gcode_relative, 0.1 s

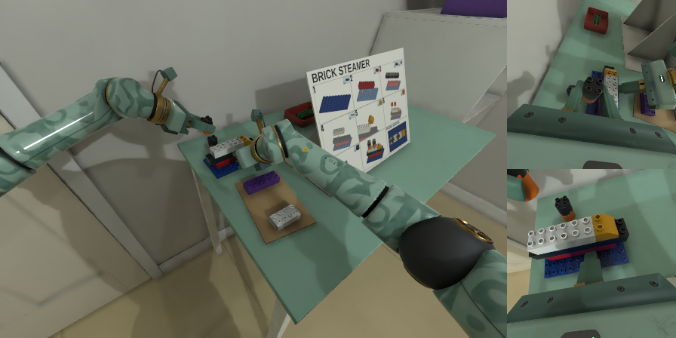R 684 195 21, 44 57 -69, 79 -61 1, 0. L 690 303 110, 65 -50 -57, -61 -79 0, 31. Base. Camera 255 25 394, 71 23 -67, 31 -95 0

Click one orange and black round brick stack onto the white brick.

T2 G91 G1 X0.7 Y-17.7 Z-0.3 A0.1 B0.0 C0.1 S0.0
